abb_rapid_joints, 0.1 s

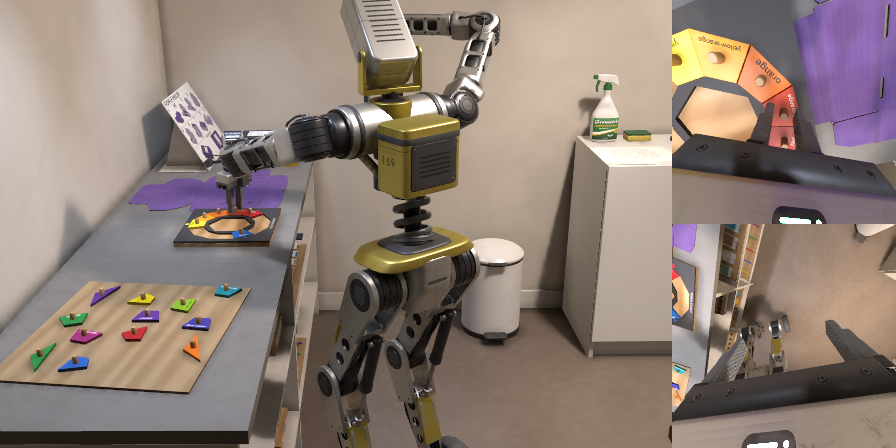R joints -30 133 49 103 -52 91 -138, 394 -249 355, 0 0 -100, 0 -100 0, 110. L joints 69 12 -66 41 -120 85 50, 605 160 38, 5 2 -100, 40 -92 0, 28. Torso joints 414. Base. Camera -1405 1116 794, 78 -51 -35, -56 -83 -3
T_ROB_R: MoveAbsJ [-29.9,133.2,48.9,102.8,-52.3,90.8,-138.3], vmax, fine, tool0;
T_ROB_R: g_MoveTo 110.0;
T_ROB_L: MoveAbsJ [69.3,11.9,-66.2,41.4,-120.0,84.9,49.6], vmax, fine, tool0;
T_ROB_L: g_MoveTo 27.7;
Set_torso [414.3];
Set_base [0.0,0.0,0.0];

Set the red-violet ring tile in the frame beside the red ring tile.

T_ROB_L: MoveAbsJ [69.6,12.1,-66.1,41.8,-119.8,85.3,49.6], vmax, fine, tool0;
Set_base [0.0,0.1,0.0];
